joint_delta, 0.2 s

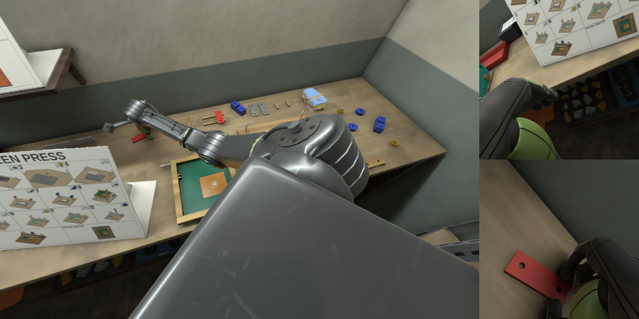R joints 44 10 -15 56 -1 -65 31, 664 -268 796, 0 0 -100, 93 -38 0, 14, tips 17 26 107, 18 66 108, 7 44 66, -10 40 58, -21 40 53. L joints -15 52 36 132 74 -89 -5, 331 358 968, -1 -1 -100, -91 42 0, 96, tips 15 12 123, 21 -106 124, 4 -106 125, -13 -107 122, -28 -104 102. Torso joints 427. Base. Head -57 57. Camera 59 -57 1382, 29 -45 -84, -84 -54 0

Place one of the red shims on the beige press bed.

R503505504531505468493486t501511495i502487494m500500498r499501499l500501499 L499499502501500499500500 B500500500 E500499
